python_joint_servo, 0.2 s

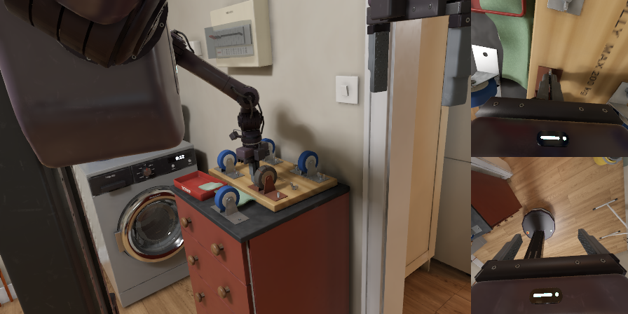R joints 141 48 -118 122 -84 34 158, 395 -202 441, 0 0 -100, 0 -100 0, 110. L joints 60 76 -99 82 -52 -2 31, 375 500 59, 0 0 -100, 90 43 0, 3. Torso joints 937. Base. Camera 115 -538 513, 18 93 -33, 97 -22 -11
right.servo_j([2.460, 0.836, -2.057, 2.126, -1.460, 0.588, 2.750])
right.gripper.move(0.110)
left.servo_j([1.056, 1.331, -1.725, 1.439, -0.902, -0.037, 0.548])
left.gripper.move(0.003)
torso.move(0.937)
base.move(0.000, 0.000, 0.000)

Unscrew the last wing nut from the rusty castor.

right.servo_j([2.460, 0.836, -2.058, 2.125, -1.459, 0.588, 2.749])
left.servo_j([1.004, 1.329, -1.658, 1.432, -0.918, -0.045, 0.974])
left.gripper.move(0.000)
